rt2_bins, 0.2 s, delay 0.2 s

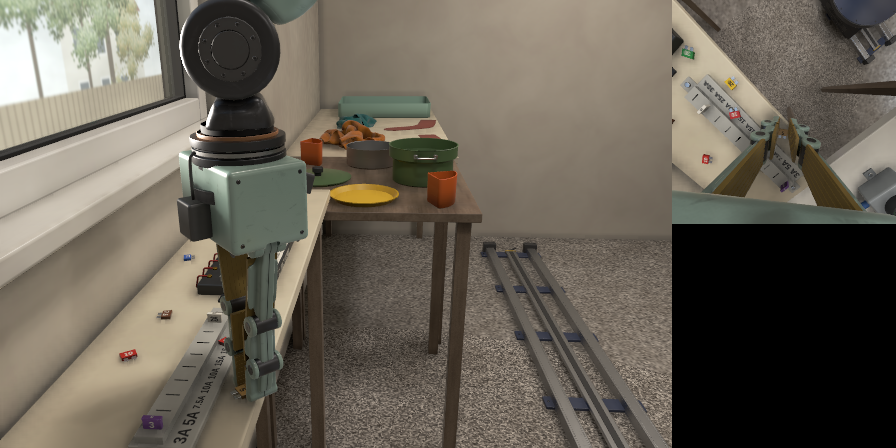R 864 175 23, 0 0 -100, -64 77 0, 18. Camera 734 696 376, 7 -94 -33, -100 -7 -1

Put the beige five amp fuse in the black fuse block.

0 133 106 145 120 139 142 237
